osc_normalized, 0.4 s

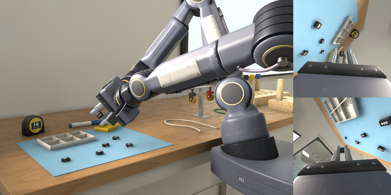R 423 -404 100, 84 24 -49, -55 34 -77, 13. L 443 -375 99, 15 -86 -49, 54 -34 77, 32. Camera 807 372 280, -57 -81 -15, -82 58 0

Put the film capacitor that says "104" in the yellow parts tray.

[0.000, 0.000, 0.000, 0.000, 0.000, 0.000, 0.83, -0.016, -0.032, -0.003, 0.000, 0.000, 0.000, 0.82]
